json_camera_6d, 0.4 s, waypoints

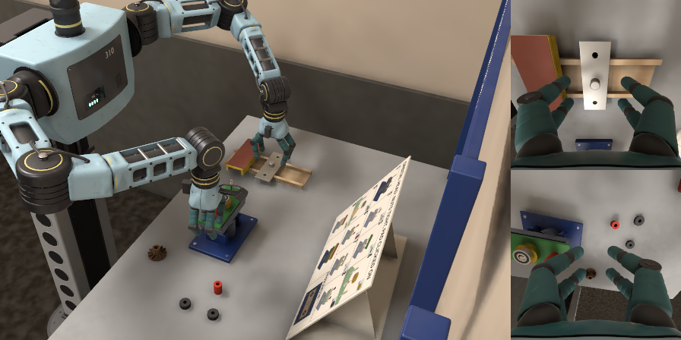R -107 126 1222, -1 77 63, -23 61 -75, 32, tips 19 -24 131, 19 24 131, -19 23 131, -19 -23 131. L 51 -46 1596, -1 78 63, 90 28 -33, 68, tips 19 42 131, 19 -43 131, -19 -42 131, -19 42 131. Base. Camera 1035, 1 -78 -63
{"right": {"position": [-0.107, 0.126, 1.222], "rotation": [0.972, 0.157, -0.174, -0.235, 0.615, -0.753], "gripper": 0.032, "thumb": [0.019, -0.024, 0.131], "index": [0.019, 0.024, 0.131], "middle": [-0.019, 0.023, 0.131], "ring": [-0.019, -0.023, 0.131]}, "left": {"position": [0.051, -0.046, 1.596], "rotation": [0.436, -0.562, 0.704, 0.900, 0.283, -0.332], "gripper": 0.068, "thumb": [0.019, 0.042, 0.131], "index": [0.019, -0.043, 0.131], "middle": [-0.019, -0.042, 0.131], "ring": [-0.019, 0.042, 0.131]}, "base": [0.000, 0.000, 0.000]}

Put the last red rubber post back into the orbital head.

{"right": {"position": [-0.102, 0.244, 1.262], "rotation": [0.763, 0.413, -0.498, -0.647, 0.476, -0.596], "gripper": 0.032, "thumb": [0.019, -0.025, 0.131], "index": [0.019, 0.024, 0.131], "middle": [-0.019, 0.023, 0.131], "ring": [-0.019, -0.023, 0.131]}, "left": {"position": [0.051, -0.046, 1.596], "rotation": [0.436, -0.563, 0.703, 0.900, 0.283, -0.332], "gripper": 0.068, "thumb": [0.019, 0.042, 0.131], "index": [0.019, -0.042, 0.131], "middle": [-0.019, -0.042, 0.131], "ring": [-0.019, 0.043, 0.131]}, "base": [0.000, 0.000, 0.000]}
